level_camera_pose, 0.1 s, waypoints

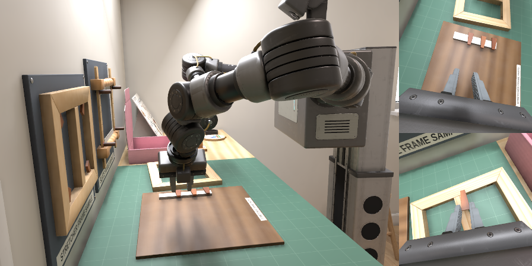R -114 331 1154, -64 76 -5, -6 0 100, 19. L -55 292 774, -8 82 57, 99 0 14, 29. Base. Camera 388, 0 19 98, 100 3 0
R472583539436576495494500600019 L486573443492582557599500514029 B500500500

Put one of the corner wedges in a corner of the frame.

R472583547437577511517500599000 L486573444
